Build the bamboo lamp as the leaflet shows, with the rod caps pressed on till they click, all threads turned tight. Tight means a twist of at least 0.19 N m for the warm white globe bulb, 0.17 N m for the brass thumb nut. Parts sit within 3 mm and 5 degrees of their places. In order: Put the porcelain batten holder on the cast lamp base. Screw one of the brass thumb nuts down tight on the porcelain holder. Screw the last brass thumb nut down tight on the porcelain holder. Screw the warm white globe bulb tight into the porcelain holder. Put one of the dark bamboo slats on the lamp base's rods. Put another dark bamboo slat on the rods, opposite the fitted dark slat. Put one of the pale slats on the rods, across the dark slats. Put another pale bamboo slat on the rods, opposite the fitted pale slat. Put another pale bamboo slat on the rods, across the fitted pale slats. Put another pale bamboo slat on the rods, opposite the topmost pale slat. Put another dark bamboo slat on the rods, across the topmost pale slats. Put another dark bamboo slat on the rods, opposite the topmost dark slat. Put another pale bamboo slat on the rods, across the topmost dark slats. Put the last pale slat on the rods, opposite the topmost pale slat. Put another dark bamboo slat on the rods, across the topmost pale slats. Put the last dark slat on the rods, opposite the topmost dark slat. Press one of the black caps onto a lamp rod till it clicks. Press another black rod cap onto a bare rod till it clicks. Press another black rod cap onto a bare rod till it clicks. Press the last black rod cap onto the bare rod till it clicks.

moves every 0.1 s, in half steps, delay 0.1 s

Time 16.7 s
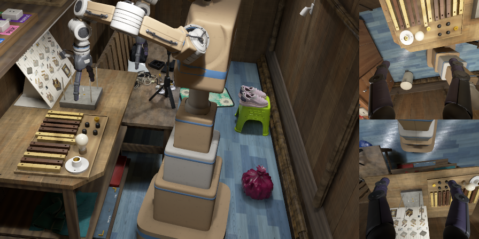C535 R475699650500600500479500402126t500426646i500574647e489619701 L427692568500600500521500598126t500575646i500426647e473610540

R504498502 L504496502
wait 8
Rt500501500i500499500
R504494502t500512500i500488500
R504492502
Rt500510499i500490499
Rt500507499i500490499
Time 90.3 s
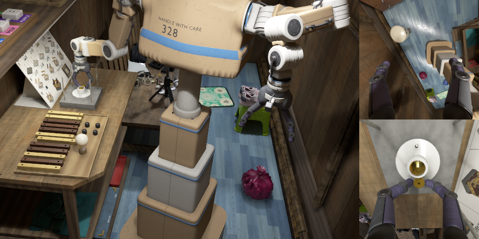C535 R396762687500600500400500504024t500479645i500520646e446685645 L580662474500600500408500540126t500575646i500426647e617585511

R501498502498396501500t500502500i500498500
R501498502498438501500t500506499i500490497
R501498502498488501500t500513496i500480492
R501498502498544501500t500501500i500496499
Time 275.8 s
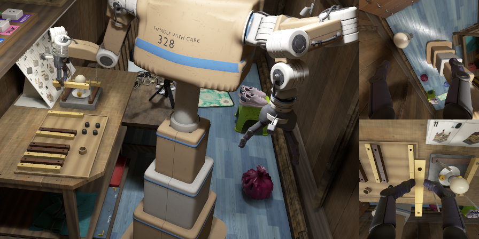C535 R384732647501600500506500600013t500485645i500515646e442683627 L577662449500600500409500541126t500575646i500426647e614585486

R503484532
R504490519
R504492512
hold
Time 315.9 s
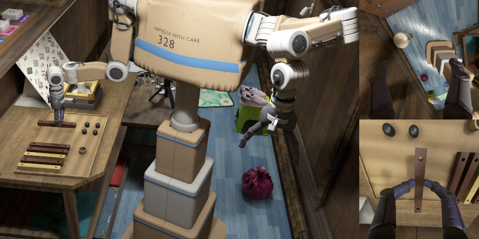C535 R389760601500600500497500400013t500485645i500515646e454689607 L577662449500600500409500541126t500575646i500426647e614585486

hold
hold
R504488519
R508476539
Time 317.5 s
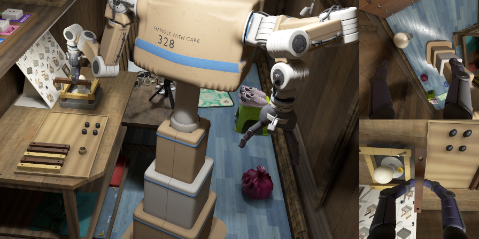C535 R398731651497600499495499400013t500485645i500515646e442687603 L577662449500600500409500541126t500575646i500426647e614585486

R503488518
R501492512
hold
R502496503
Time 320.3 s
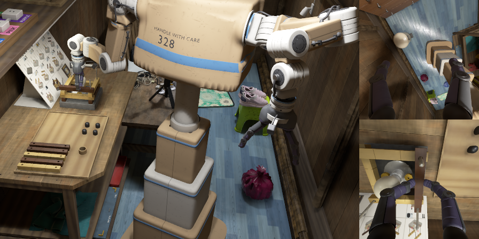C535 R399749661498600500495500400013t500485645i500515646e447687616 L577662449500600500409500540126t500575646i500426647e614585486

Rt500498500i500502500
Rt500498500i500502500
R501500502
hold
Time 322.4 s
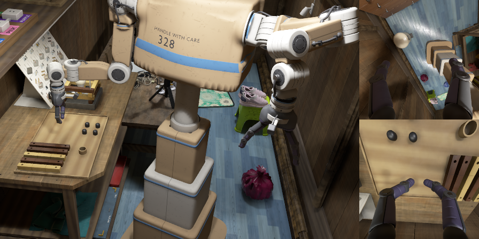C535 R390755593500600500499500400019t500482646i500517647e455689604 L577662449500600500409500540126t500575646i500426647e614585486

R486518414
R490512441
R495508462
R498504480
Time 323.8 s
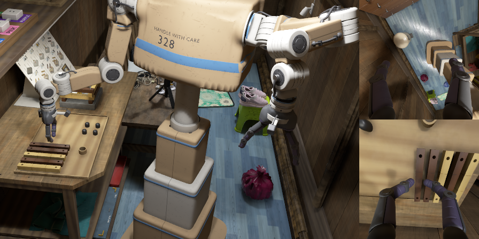C535 R387760574500600500500500400019t500482646i500517647e448688601 L577662449500600500409500541126t500575646i500426647e614585486

R500536503
R501532504
R501524509
R503516510t500506500i500495500
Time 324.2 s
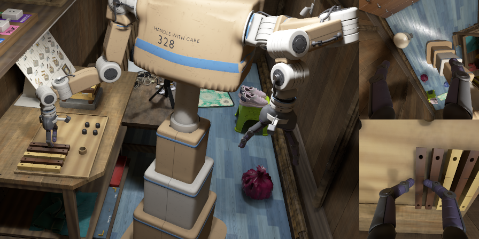C535 R387768575500600500498500400019t500482646i500517647e445688602 L577662449500600500409500541126t500575646i500426647e614585486

R503510510i500499500
R502504506500502500500t500501500i500499500
Rt500509496i500485494
Rt500518491i500471486
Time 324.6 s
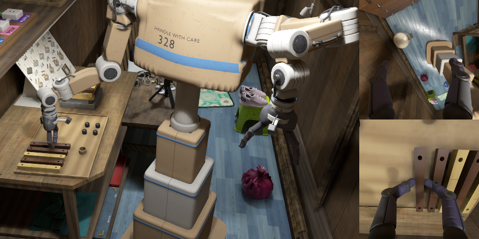C535 R387770576500600500497500400016t500484646i500517647e445688602 L577662449500600500409500540126t500575646i500426647e614585486

Rt500525486i500463478
R501498502t500524487i500464479
R501490502t500524487
R501482502i500464479
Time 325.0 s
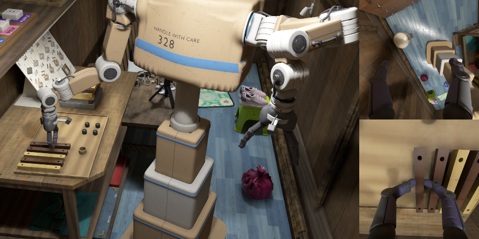C535 R388770576500600500497500400013t500486646i500516646e445688603 L577662449500600500409500541126t500575646i500426647e614585486

R501468502
R500456503
R500454503
R501464502
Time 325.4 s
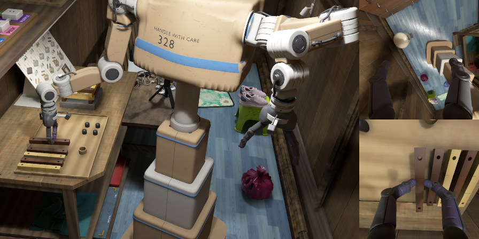C535 R387763576500600500497500400013t500486645i500516646e447688602 L577662449500600500409500540126t500575646i500426647e614585486

R501478502
hold
hold
hold
R501488522
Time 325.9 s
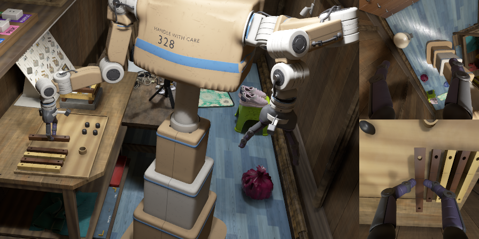C535 R388760576500600500497500400013t500486645i500516646e449688602 L577662449500600500409500541126t500575646i500426647e614585486

R504478544
R508468573
R511460595500502500500
R513456608
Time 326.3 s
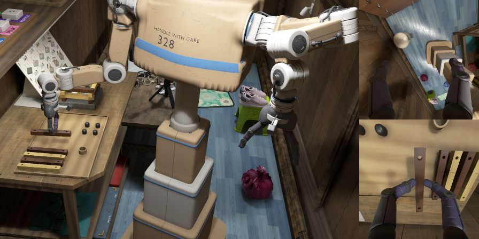C535 R388756584500600500497500400013t500486645i500516646e452689602 L577662449500600500409500541126t500575646i500426647e614585486

R512452614500502500500
R511452612
R511452615
R511452612502502499500
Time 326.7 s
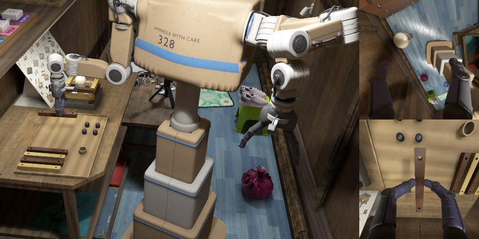C535 R391745610500600499496499400013t500486645i500516646e455689598 L577662449500600500409500541126t500575646i500426647e614585486

R512452614
R511452615503502500500
R511452615
R513452618503502500500
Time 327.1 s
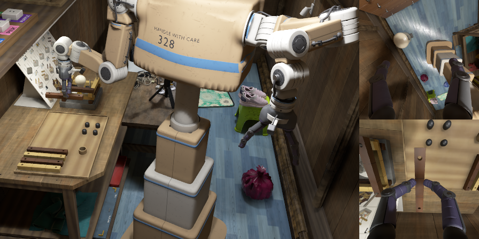C535 R393737631499600499495499400013t500486645i500516646e450688599 L577662449500600500409500541126t500575646i500426647e614585486

R512456614500502500500
R512464617500502500500
R512472621
R514486620503502500500
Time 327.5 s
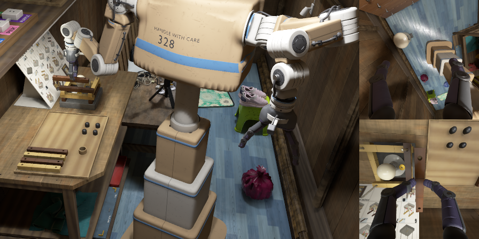C535 R396728655499600498493498400013t500486645i500516646e440686609 L577662449500600500409500541126t500575646i500426647e614585486

R514496617
R514502606503504500500
R512504582
R509502557
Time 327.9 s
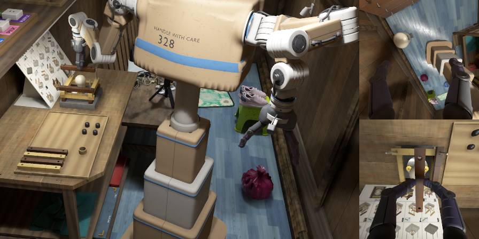C535 R399728679499600498492498400013t500486645i500516646e437682626 L577661449500600500409500541126t500575646i500426647e614585486

R505500538
R503500522
R502498513
R503498508
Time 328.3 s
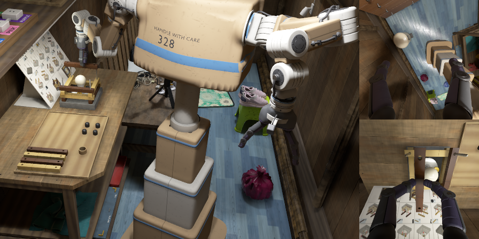C535 R400728688499600499491499400013t500486645i500516646e437679634 L577662449500600500409500541126t500575646i500426647e614585486

hold
R501498502
hold
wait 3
R504498512
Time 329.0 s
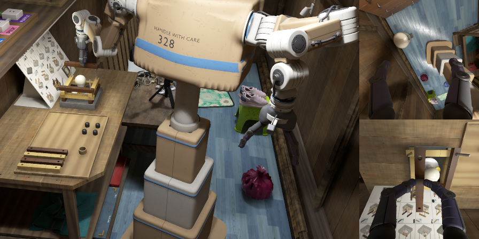C535 R400728689499600500491499400013t500486645i500516646e437679634 L577662449500600500409500541126t500575646i500426647e614585486

R505498531
R504502537
R504510529
R503516515
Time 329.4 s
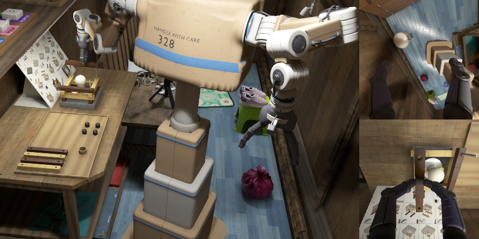C535 R401729693499600499491499400013t500486645i500516646e437676638 L577662449500600500409500541126t500575646i500426647e614585486

R502518506
R503514500
R503506500498500501500
hold
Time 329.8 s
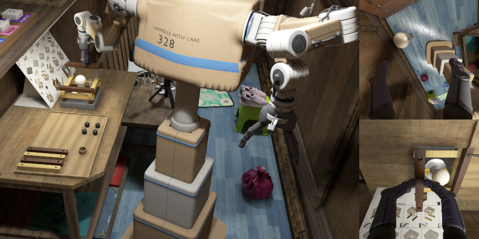C535 R401733695499600499491499400013t500486645i500516646e438676640 L577662449500600500409500541126t500575646i500426647e614585486

hold
R501500502
R501518502
R501540502
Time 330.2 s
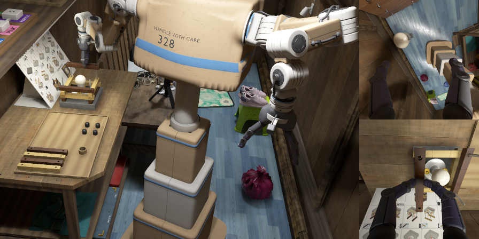C535 R401733695498600499491498400013t500486645i500516646e438676640 L577662449500600500409500541126t500575646i500426647e614585486

R501556502
R501560502
R501548502
R502530503t500519491i500472486
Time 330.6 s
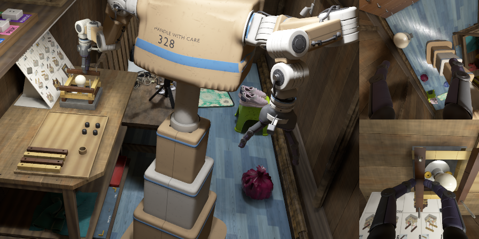C535 R401744695499600498491498400013t500486645i500516646e440675642 L577662449500600500409500541126t500575646i500426647e614585486

R501512502t500506498i500490497
R503504500t500499500i500501500
Rt500497500i500503500
Rt500497500
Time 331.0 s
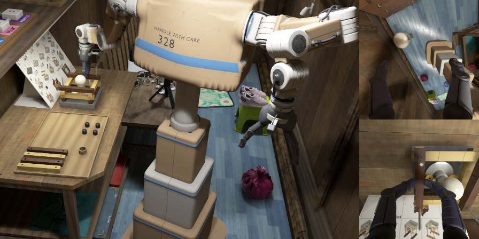C535 R401748695498600499491499400017t500484646i500518646e440674643 L577662449500600500409500541126t500575646i500426647e614585486

hold
Ri500501500
Rt500498500
hold
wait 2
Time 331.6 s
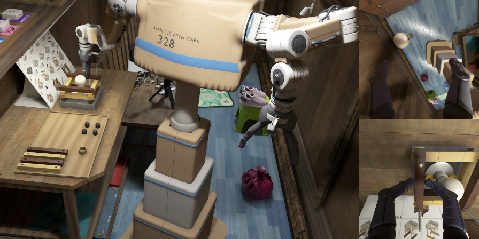C535 R401748695498600499491499400023t500480646i500520646e440674643 L577662449500600500409500541126t500575646i500426647e614585486

R500476500
R503456493
R510448469500498500500t500505499i500492498
R514452441t500502500i500497500
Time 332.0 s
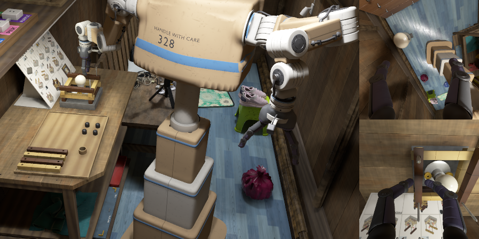C535 R401743694498600499491499400023t500480646i500519646e440676642 L577661449500600500409500541126t500575646i500426647e614585486

R512468410499498498500t500507498i500490497
R505484386t500500501i500501500
R496502377499498498500i500503501
R490514375t500497501
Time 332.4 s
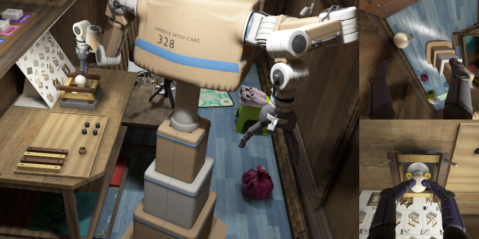C535 R402737674498600500492500400012t500484646i500513645e442684624 L577662449500600500409500541126t500575646i500426647e614585486

R485522376497498500500
R483524380497498500500
R480524379
R482524378497498500500
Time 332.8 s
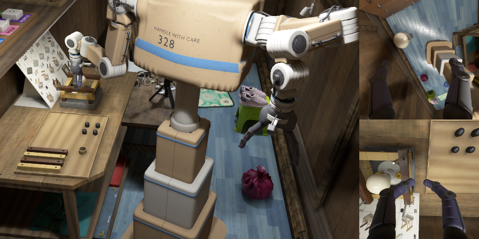C535 R399742645499600500493500400018t500482646i500517646e451689604 L577662449500600500409500540126t500575646i500426647e614585486

R481524376
R480524379497498500500
R480526379
R480526379498498501500
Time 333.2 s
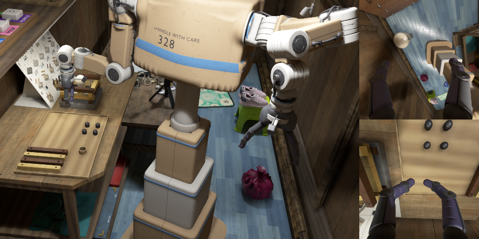C535 R395747622500600500494500400018t500482646i500517646e457689601 L577662449500600500409500541126t500575646i500426647e614585486

R480524382
R482524381
R480524379497498500500
R480524379
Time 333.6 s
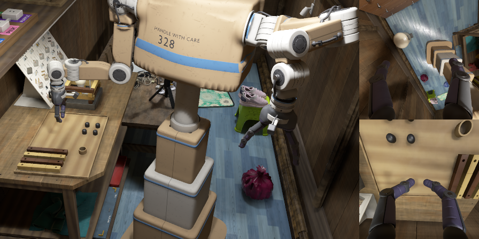C535 R391753596500600501495501400018t500482646i500517646e458690603 L577662449500600500409500540126t500575646i500426647e614585486

R479524380
R480524382
R483520397
R486516414500498500500
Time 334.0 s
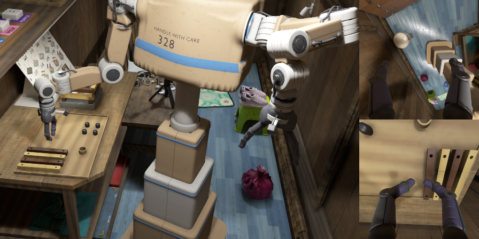C535 R387758570500600500496500400018t500482646i500517646e448688601 L577662449500600500409500540126t500575646i500426647e614585486

R491508443
R495504465
R498502480
R497500490
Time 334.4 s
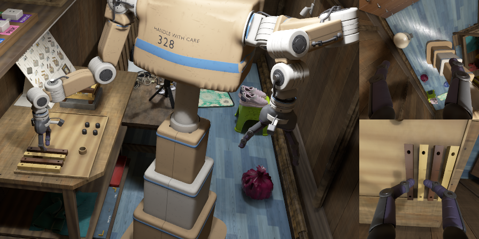C535 R385760559500600501497501400018t500482646i500517646e441686595 L577662449500600500409500541126t500575646i500426647e614585486

R499498496
hold
hold
hold
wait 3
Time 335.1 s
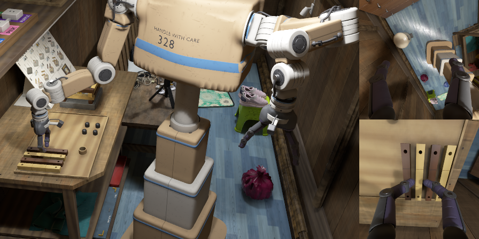C535 R385761557500600500497500400018t500482646i500517646e440686594 L577662449500600500409500540126t500575646i500426647e614585486

R500514503
R498530501
R498532501
R500530500
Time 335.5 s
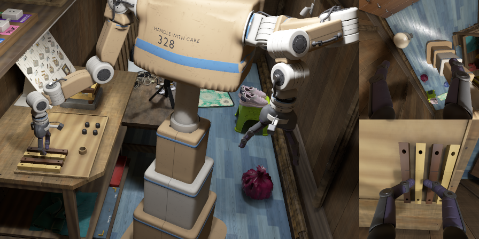C535 R384765557500600501497501400018t500482646i500517646e438685593 L577662449500600500409500541126t500575646i500426647e614585486

R501526502
R501518502t500505500i500496500
R501510502i500501501
Rt500508497i500488496
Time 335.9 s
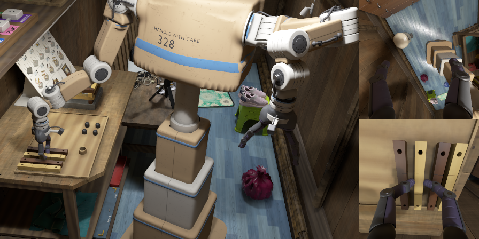C535 R385770557500600501497501400017t500483647i500517647e436684592 L577662449500600500409500541126t500575646i500426647e614585486

Rt500517492i500474487
Rt500523487i500463478
Ri500465479
Rt500524487i500464479
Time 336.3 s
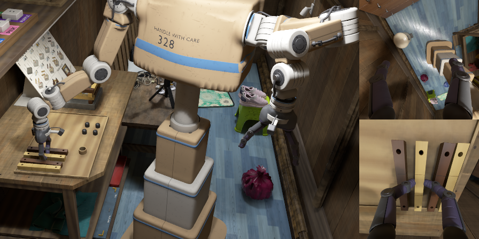C535 R385771557500600501497501400013t500486645i500516646e436684592 L577662449500600500409500541126t500575646i500426647e614585486

R501490502t500523488
R501482502
R500466503
R501454504
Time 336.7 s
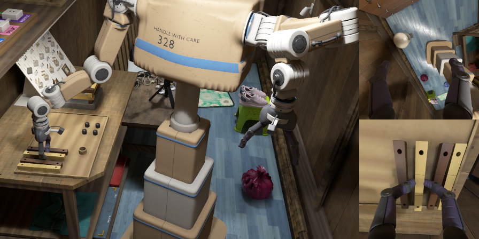C535 R384767557500600500497500400013t500486645i500516646e437685593 L577662449500600500409500541126t500575646i500426647e614585486

R501454502
R501464502
R501478502
hold
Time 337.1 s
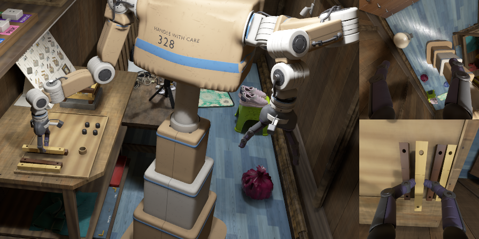C535 R384760557500600500497500400013t500486645i500516646e439685594 L577662449500600500409500540126t500575646i500426647e614585486

hold
hold
R502492523499508498500
R505484548499520498500
R509476579500532500500
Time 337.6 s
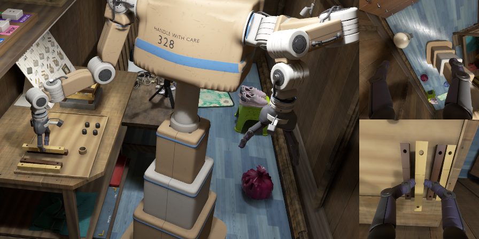C535 R385760559500600500495500400013t500486645i500516646e440686594 L577662449500600500409500541126t500575646i500426647e614585486

R511470602501540502500
R513468618500546500500
R514466623500550500500
R514466623502552499500
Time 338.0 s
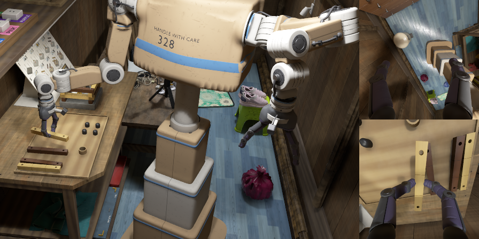C535 R387753582500600499464499407013t500486645i500515646e453689601 L577662449500600500409500540126t500575646i500426647e614585486

R512466624503552500500
R512466624503550500500
R512466621502548499500
R512466624502550499500
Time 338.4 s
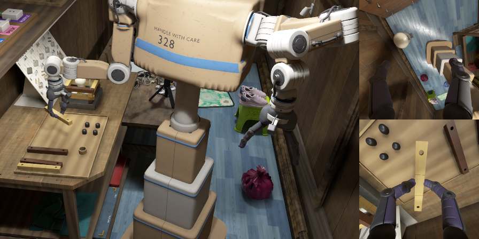C535 R389747604500600500436499423013t500486645i500516646e457689603 L577662449500600500409500541126t500575646i500426647e614585486

R510466621502550499500
R508466622502550499500
R504466623502548499500
R496466626502546499500
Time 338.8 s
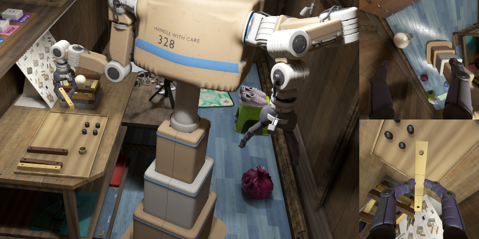C535 R392740629500600499413500451013t500486645i500516646e454689606 L577662449500600500409500541126t500575646i500426647e614585486

R487468624502542499500
R482468623502540499500
R480470617502538499500
R480472607503534500500
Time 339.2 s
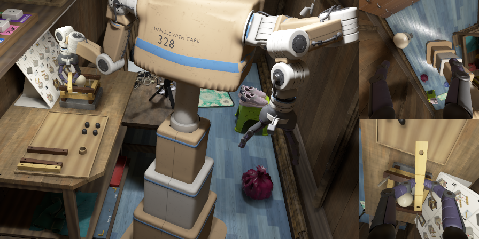C535 R390734655501600499402500481013t500486645i500515646e444686617 L577662449500600500409500541126t500575646i500426647e614585486

R484476585503526500500
R488480562503518500500
R492488537503512500500
R496492522
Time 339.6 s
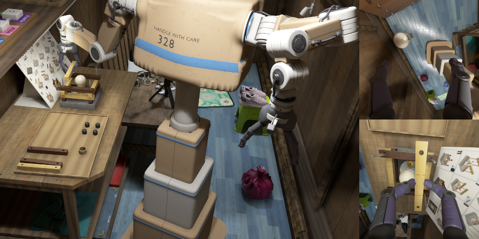C535 R386730673501600500400501501013t500486645i500516646e435680629 L577661449500600500409500541126t500575646i500426647e614585486

R499494513500504500500
R501496509500502500500
R502496503
hold
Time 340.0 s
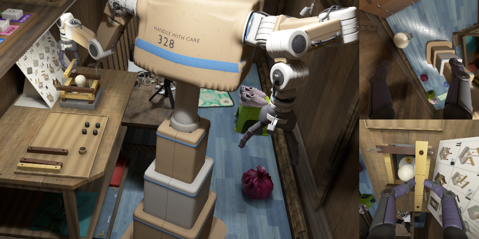C535 R385729677501600500400501505013t500486645i500516646e434679631 L577662449500600500409500541126t500575646i500426647e614585486

hold
hold
R501498502
hold
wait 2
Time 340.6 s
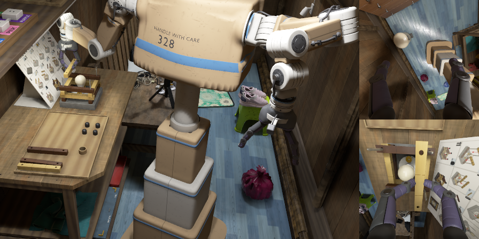C535 R385729677501600500400501504013t500486645i500516646e434679631 L577662449500600500409500541126t500575646i500426647e614585486

hold
hold
R504496502
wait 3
R491498501
R475498503
